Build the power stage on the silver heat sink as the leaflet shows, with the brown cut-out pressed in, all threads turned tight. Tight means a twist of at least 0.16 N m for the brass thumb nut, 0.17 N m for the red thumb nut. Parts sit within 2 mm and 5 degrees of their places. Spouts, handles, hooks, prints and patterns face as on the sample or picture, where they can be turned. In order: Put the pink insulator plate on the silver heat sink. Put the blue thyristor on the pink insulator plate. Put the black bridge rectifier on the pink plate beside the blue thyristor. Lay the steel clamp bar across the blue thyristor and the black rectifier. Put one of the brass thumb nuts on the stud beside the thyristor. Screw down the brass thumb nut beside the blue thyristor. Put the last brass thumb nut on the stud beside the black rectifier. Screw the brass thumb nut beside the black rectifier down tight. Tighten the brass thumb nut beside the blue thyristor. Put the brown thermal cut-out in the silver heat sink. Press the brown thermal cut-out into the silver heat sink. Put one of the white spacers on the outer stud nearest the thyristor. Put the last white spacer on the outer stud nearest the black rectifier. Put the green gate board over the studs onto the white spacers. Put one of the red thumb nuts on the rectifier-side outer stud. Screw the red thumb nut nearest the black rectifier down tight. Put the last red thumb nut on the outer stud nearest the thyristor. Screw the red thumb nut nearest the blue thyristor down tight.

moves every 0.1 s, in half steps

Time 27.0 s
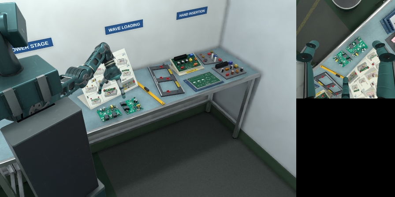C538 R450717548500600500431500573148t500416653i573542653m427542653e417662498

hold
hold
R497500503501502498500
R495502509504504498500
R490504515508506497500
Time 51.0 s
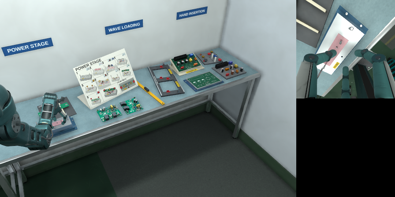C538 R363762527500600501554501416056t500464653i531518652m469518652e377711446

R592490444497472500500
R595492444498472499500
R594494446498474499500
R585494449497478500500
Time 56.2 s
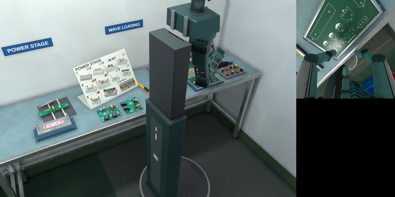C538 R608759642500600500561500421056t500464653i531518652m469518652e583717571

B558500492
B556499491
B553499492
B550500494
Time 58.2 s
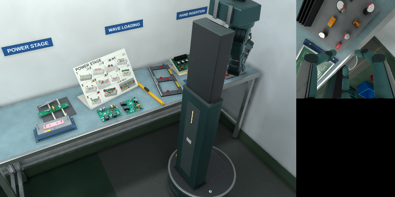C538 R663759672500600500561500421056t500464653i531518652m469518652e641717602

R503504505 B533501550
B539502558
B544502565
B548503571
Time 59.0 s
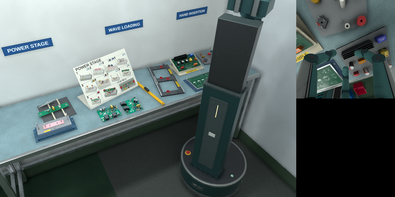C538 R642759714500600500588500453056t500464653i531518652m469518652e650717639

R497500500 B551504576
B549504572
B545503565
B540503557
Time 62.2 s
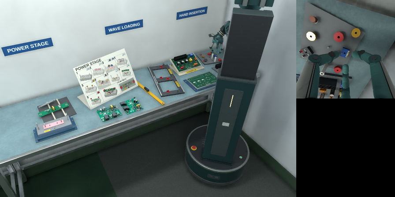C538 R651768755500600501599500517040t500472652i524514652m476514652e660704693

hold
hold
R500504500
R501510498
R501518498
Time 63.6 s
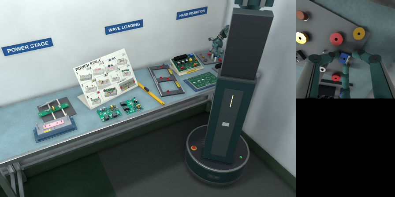C538 R651777755500600499599500517040t500472652i524514652m476514652e661702695

Rt500505500i496498500m504498500
Rt500505500m504497500
Rt500505500i496498500m504497500
Rt500500499i496498500m502499500
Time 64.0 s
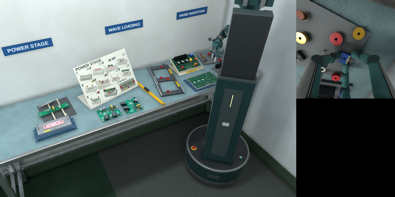C538 R651777755500600499599500517032t500477653i522512653m479512653e661702695

Rt500503498i496498498m504498498
R498500499m504497498
R498490499
R500476500
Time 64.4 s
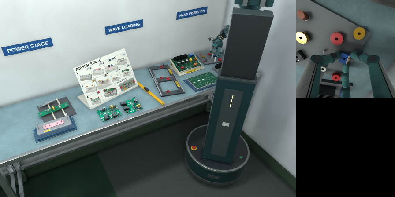C538 R651776755500600499599500517031t500477652i521512652m479512652e661702695

R502454501
R500434500
R500422500
R500424500
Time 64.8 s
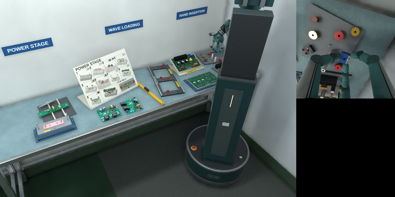C538 R651763755500600500599500517031t500477652i521512652m479512652e661704693

R500442500
R500464500
R500484500
hold
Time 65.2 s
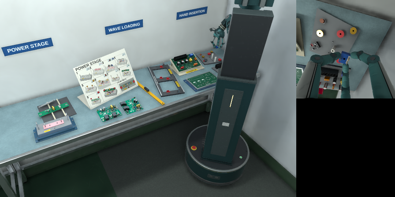C538 R651754755500600499599500517031t500477652i521512652m480512652e661704693

hold
R500500500 B500500500
B497500504
B493500512
B488500523
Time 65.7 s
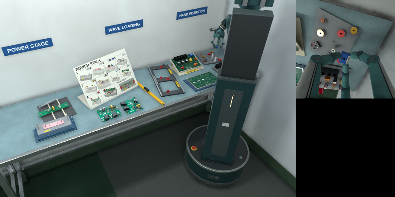C538 R650755754500600499599500517031t500477652i521512652m480512652e660704692

B483499535
R495498496 B477499545
B472498555
B468498564
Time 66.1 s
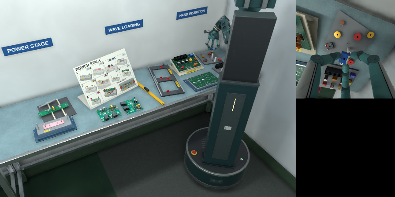C538 R635755745500600499596500526031t500477652i521512652m479512652e651704684

R498498499501498498500 B465497571
B461496577
B458495581
R500500497 B455495583
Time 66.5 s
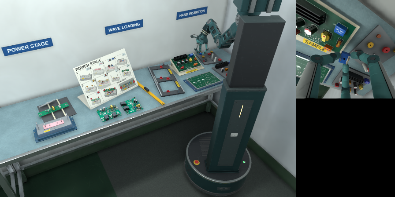C538 R606754724501600500589500546031t500477652i521512652m480512652e633704667

B453494584
Ri498497499m503497498 B451494586
R501498498i498497499m503497498 B450494585
Ri498497499m503497498 B450494584
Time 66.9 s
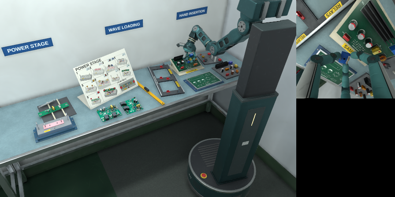C538 R577755689501600500575499566031t500477652i521512652m480512652e618704641

Ri498497499m503497499 B450494583
Ri498497499m503497499 B451494581
R502500501499500502500i498497499m503497499 B452494577
Ri498497499m503497498 B454494573
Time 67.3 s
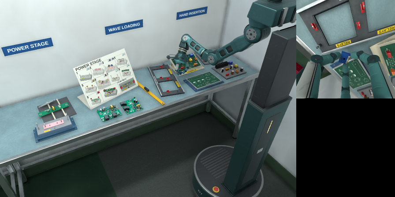C538 R559754653501600500558499582031t500477652i521512652m480512652e609704612

Ri498497499m503497498 B456495568
R502498501i498497499m503497499 B458495563
Ri498497499m503497499 B462496558
R502500501i498497499m503497499 B466496552
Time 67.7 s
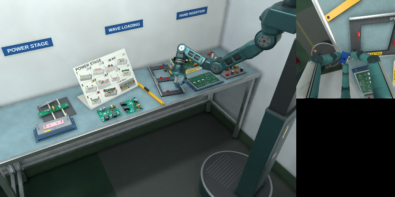C538 R551754614500600500539500592031t500477652i521512652m480512652e608704586

Ri498497499m503497499 B470497545
Ri498497499m503497499 B474497537
Ri498497499m503497499 B479498528
R500500503i498497499m503497498 B484498520
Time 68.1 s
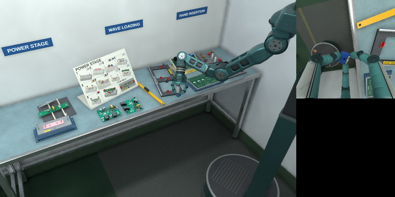C538 R550754585500600500523500597031t500477652i521512652m480512652e610704569

Ri498497499m503497498 B489498513
R500502506500502500500i498497499m503497498 B494498508
R499502504i498497499m502497499 B499498503
Ri498497499m502497499 B506498508
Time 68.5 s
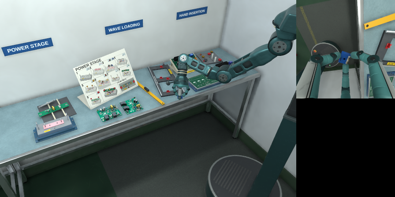C538 R551754580500600500522500598031t500477652i521512652m480512652e612704566

Ri498497499m502497499 B515498519
Ri498497499m502497499 B524499535
R494504500i498497499m502497499 B531500551
Rt500504499i498497499m502497499 B538501562
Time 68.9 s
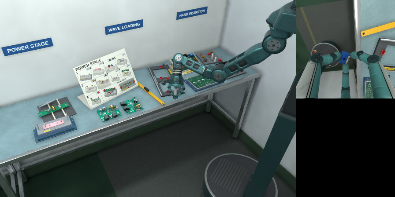C538 R541754580500600500517500599031t500477652i521512652m480512652e603704568

R497502497i498497499m502497499 B546503570
Rt500503499i498497499m502497499 B553504577
R497502497500498500500i498497499m502497499 B558505582
R496502499i498497499m502497499 B562506585
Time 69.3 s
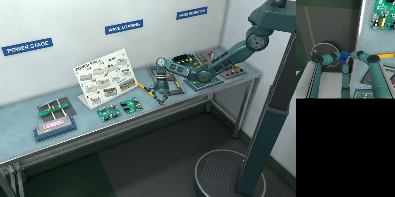C538 R516754565500600500498500600031t500477652i521512652m479512652e578704566

Ri498497499m502497499 B567507588
Ri498497499m502497499 B570508589
Ri498497499m502497499 B571509588
Ri498497499m502497499 B571509586
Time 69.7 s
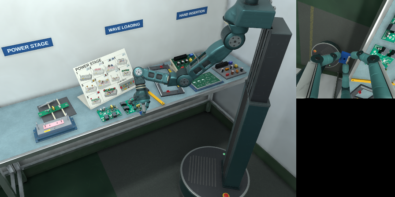C538 R486754539500600500472500596031t500477652i521512652m479512652e547704555

Ri498497499m502497499 B572508582
Ri498497499m502497499 B570508577
Ri498497499m502497499 B566507573
Ri498497499m502497499 B562507568
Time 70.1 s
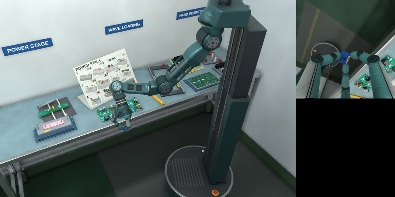C538 R463754507500600500449500586031t500477652i521512652m479512652e518704537

Ri498497499m502497499 B557506561
R503498500i498497499m502497499 B552505554
Ri498497499m502497499 B545505546
Ri498497499m502497499 B538504539
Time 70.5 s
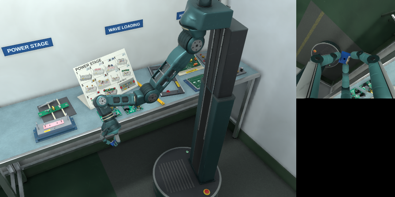C538 R451755483500600500436500577031t500477652i521512652m479512652e499704520

R503498503i498497499m502497499 B531503528
Ri498497499m502497499 B522503517
R502498504500502500500i498497499m502497499 B514502508
Ri498497499m502497499 B506502500
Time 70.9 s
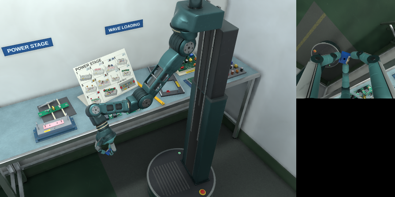C538 R446755467500600501429500570031t500477652i521512652m479512652e491704511

Ri498497499m502497499 B507502497
R503496503i498497499m502497499 B517502499
Ri498497499m502497499 B532502498
Ri498497499m502497499 B545501491
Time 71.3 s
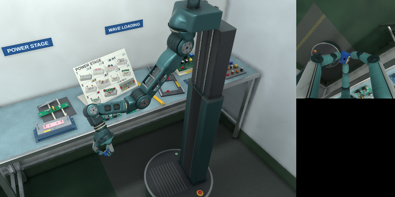C538 R442753464500600500428500569031t500477652i521512652m479512652e485704508

Ri498497499m502497499 B554501487
Ri498497499m502497499 B560500487
Ri498497499m502497499 B562499487
Ri498497499m502497499 B562499488
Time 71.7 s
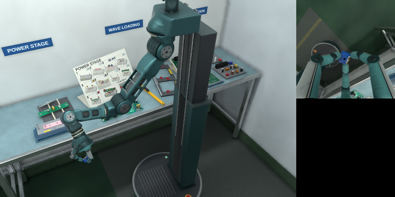C538 R416755455500600500429500570031t500477652i521512652m479512652e461704499

Ri498497499m502497499 B558499491
Ri498497499m502497499 B551499492
Ri498497499m502497499 B542498492
Ri498497499m502497499 B531498493
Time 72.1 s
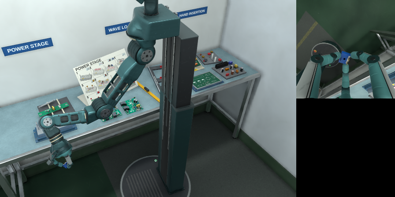C538 R397755448501600501429500570031t500477652i521512652m479512652e440704492

Ri498497499m502497499 B517498495
Ri498497499m502497499
Ri498497499m502497499
Ri498497499m502497499
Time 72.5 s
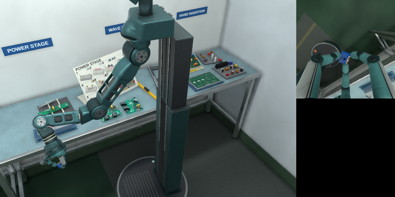C538 R390754448500600500430500571031t500477652i521512652m479512652e435704491

Ri498497499m502497499
Ri498497499m502497499
Ri498497499m502497499
Ri498497499m502497499
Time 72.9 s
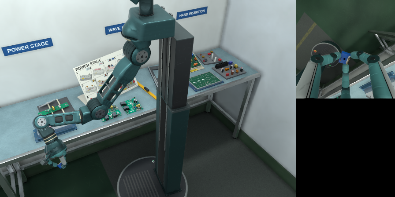C538 R390755448500600500430500571031t500477652i521512652m479512652e436704491

Ri498497499m502497499
Ri498497499m502497499
Ri498497499m502497499
R499500502497498503500i497497499m502497499 B500500500
